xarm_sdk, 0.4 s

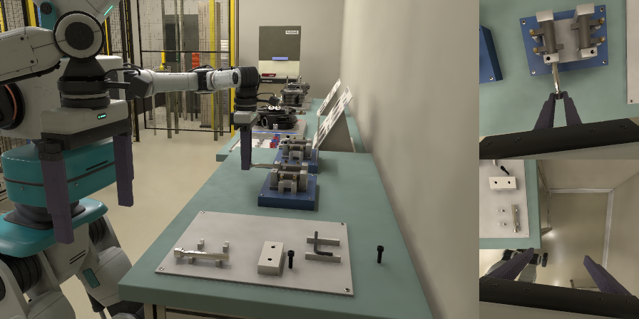R 421 -340 1029, 0 0 -100, 0 -100 0, 128. L 423 317 922, 1 0 -100, 16 -99 0, 20. Base. Camera 823 -803 1282, -34 90 -28, 94 35 0
right.set_servo_cartesian([420.7, -340.3, 1028.6, -180.0, 0.0, 0.0])
right.set_gripper_position(850)
left.set_servo_cartesian([423.4, 316.9, 921.9, -179.9, -0.7, 9.2])
left.set_gripper_position(134)
base.move(0.0, 0.0, 0.0)

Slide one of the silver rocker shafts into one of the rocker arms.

right.set_servo_cartesian([420.6, -340.4, 1028.6, -180.0, 0.0, 0.0])
left.set_servo_cartesian([455.0, 321.7, 921.9, -179.9, -0.8, 9.1])
left.set_gripper_position(4)
